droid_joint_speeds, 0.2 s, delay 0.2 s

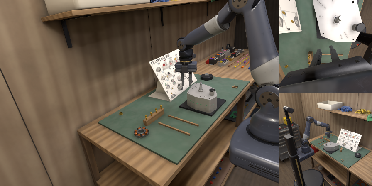R joints 12 28 88 -1 64 60, 485 -93 186, 0 -2 -100, -95 -32 0, 30. Torso joints 529. Base. Camera -8 766 581, 66 -64 -40, -73 -67 -13

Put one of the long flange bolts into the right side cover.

[-0.53, 0.28, -0.32, 0.01, 0.06, 0.33, 0.73, 0.000, 0.000, 0.000, 0.00]
